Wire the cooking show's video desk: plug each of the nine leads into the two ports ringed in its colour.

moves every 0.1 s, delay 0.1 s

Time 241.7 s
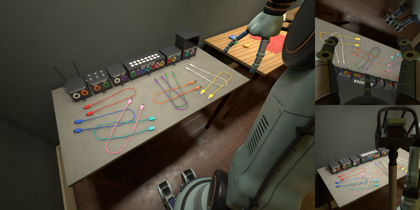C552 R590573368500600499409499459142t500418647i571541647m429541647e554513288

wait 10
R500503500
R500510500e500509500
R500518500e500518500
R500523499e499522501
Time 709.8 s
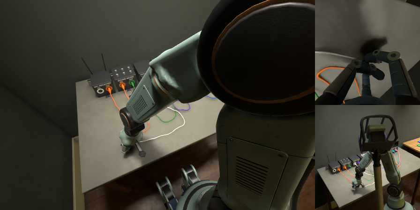C552 R469646306477597498403477495014t500529602i508497629m492499630e526514280

R496457504500503500500
R492458509500507500500
R485470519500514501500
R477485529500521501500
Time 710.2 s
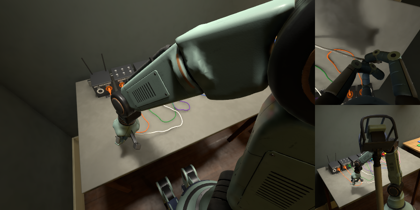C552 R466628310477597501403476502014t500529603i508497629m492499630e536510273

R471495537500526501500
R467499540500529501500
R466500541501531501500
R466500542501532501500
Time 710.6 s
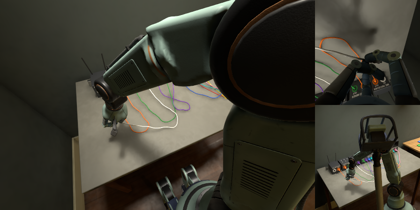C552 R453625326478597510412476540014t500529602i508497629m492499630e528513279

R466501543501532501500
R465501543502532502500
R466501542502531501500
R467501541502530501500
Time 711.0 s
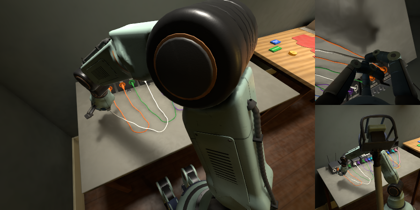C552 R438626345485597520441474576014t500529603i508497629m492499630e514522288

R471508538502524501500
R475516534502518501500
R482525529501511501500
R488529524
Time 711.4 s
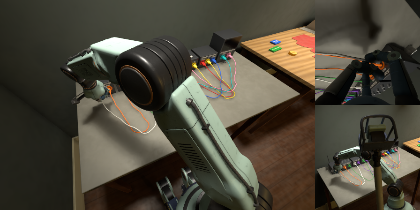C552 R427631361492596526469473591014t500529602i508497629m492499630e500536297

R492523518
R494513513
R497505507
hold
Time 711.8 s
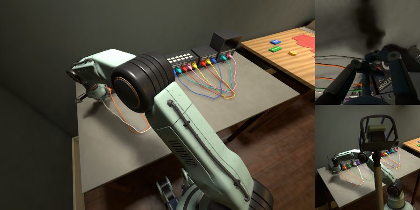C552 R424639368492596526470473592014t500529602i508497629m492499630e494546303

hold
hold
R498499503
R496498505500499500500
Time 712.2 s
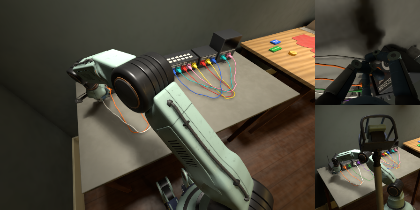C552 R423639369492596526470472591014t500529603i508497629m492499630e494547303

R496498506
R496498507499499500500
R498501506
R500503505500499500500
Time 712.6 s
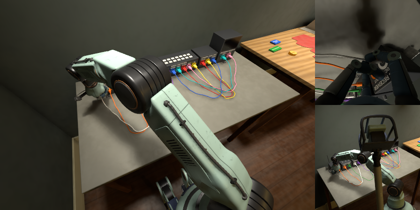C552 R422638371492596525469473591014t500529602i508497629m492499630e493549304

R502503505
R501503505
R499501504
R497499503
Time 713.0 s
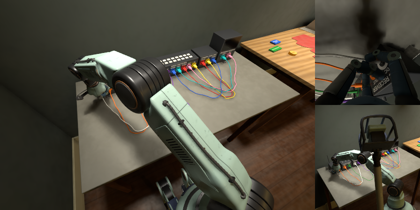C552 R422640373492596525468473591014t500529603i508497629m492499630e492551306

hold
R498499502
hold
hold
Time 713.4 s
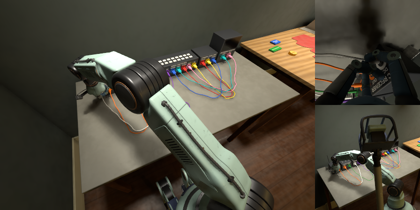C552 R421639374492596525468473591014t500529602i507496628m492498629e492552306

R499500502502500501500
R499500503504500502500
R498499503506500502500
R498499504506500502500
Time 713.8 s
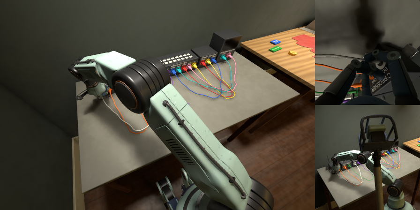C552 R421639374490595529469469590014t500529602i507496628m491498629e492551306

R498500504505500502500
R497500505505500502500
R496500507503500502500
R496500509
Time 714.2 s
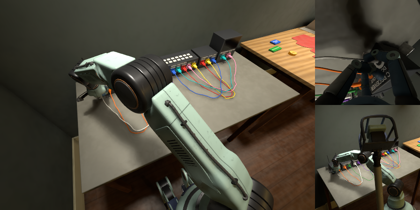C552 R420639375488592536470462587016t500529603i507494627m491496628e493549304

R496500511
R496500510
R498500505
R501500500
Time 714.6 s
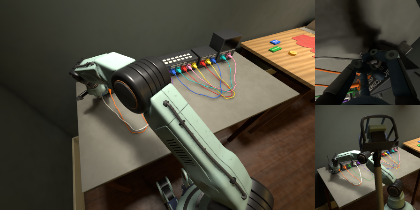C552 R420639378487592536470462587018t500529602i507491626m491493627e492550305

R502500496
R503500494i486504492m513504495
R502500496m513501493
R501500498i485499489
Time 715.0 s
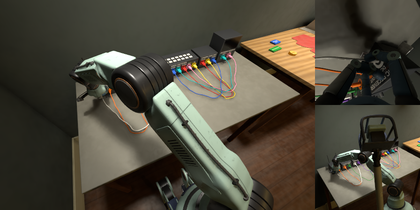C552 R421639375487592536470461587014t500529603i508497629m492499630e493548303

hold
hold
R500500500t500476521i508512504m492508503
R500500501t500454530i512515505m488511504
Rt500457526i514517505m487513504
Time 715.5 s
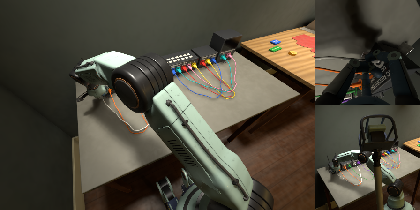C552 R421639375487592536470462587009t500519613i509499629m490501630e493548304

R500500501t500470513i510514503m492511502
R501502497t500478508i502502500m500503500
R502501495t500481508i497497499m503499499
R504493492t500483507
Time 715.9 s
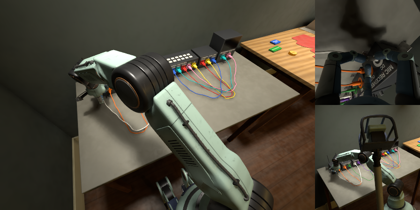C552 R421638375487592536470461587025t500485629i520513633m481512633e494547303

R506485487t500486507m502498500
R510476484
R516472483t500505500
R526478486499501499500t500510497
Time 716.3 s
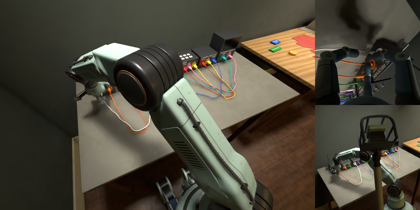C552 R424630369487592537470461587030t500470636i517510632m483510633e497541300

R537489490498502499500t500510497
R548495493497503499500
R558498494497504498500
R563498493497504498500
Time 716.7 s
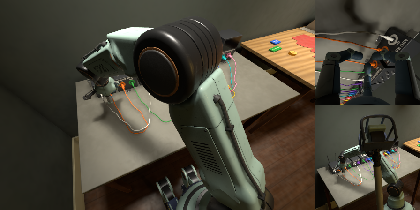C552 R442625365489593535473464589023t500480633i517510632m483510633e509529295

R564498493496503499500
R564498493496503499500
R565499493496504498500
R565499493496504498500
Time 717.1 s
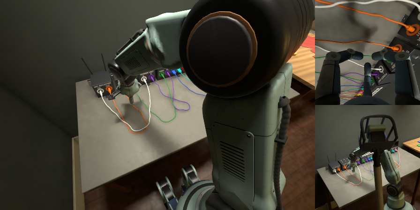C552 R470624362491595531477468592023t500480633i517510632m483510633e524519289

R565498493497504498500
R565498493497504498500
R563498493496503498500
R564498494496503499500
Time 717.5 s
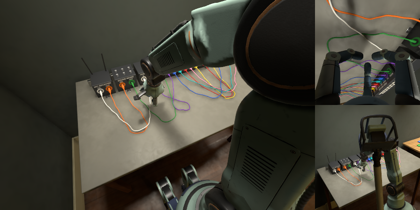C552 R499624358494596526482473595023t500480633i517510632m483510633e536512281

R564498494497504499500
R565498494497504498500
R565498494496504498500
R564499494496504498500
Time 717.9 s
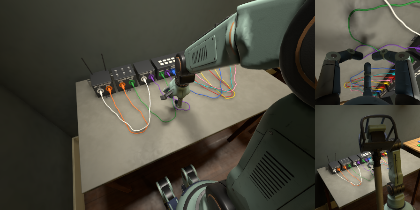C552 R527623355496597522486478597023t500480633i517510632m483510633e542509273

R564499494496503498500
R566498494497503499500
R565498494497504499500
R559499494497504498500
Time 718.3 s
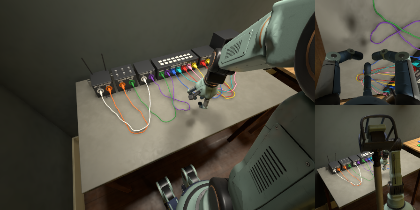C552 R555622352497598517491482598023t500480633i517510632m483510633e544509271

R552499495497503498500
R538499497
R523499499498501499500
R511500500
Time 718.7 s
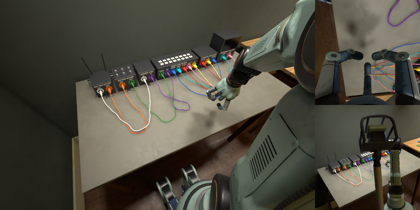C552 R575621349498599514495486599023t500480633i517510632m483510633e546509274

R504500501
hold
hold
hold
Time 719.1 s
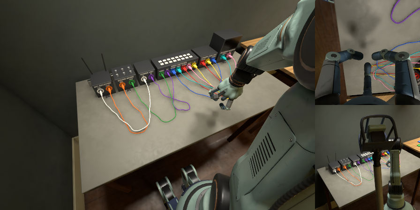C552 R577621350499599513495487599023t500480633i517510632m483510633e547510276

hold
hold
hold
hold
